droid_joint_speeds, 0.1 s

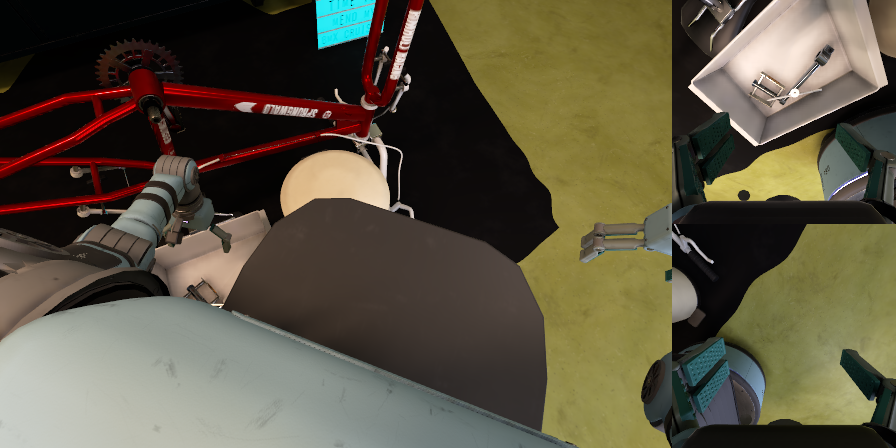R joints 31 24 83 22 -114 -3, 429 -354 509, 0 0 -100, 0 -100 0, 120. L joints 12 27 52 23 -80 -6, 268 428 294, -22 3 -97, 17 -98 -7, 112. Torso joints 13. Camera 78 22 1072, 40 15 -90, 35 -94 0

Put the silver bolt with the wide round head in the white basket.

[0.00, 0.00, 0.00, 0.00, 0.00, 0.00, 0.00, 0.21, 0.13, 0.34, -0.02, -0.80, -0.42, 0.00, 0.000]
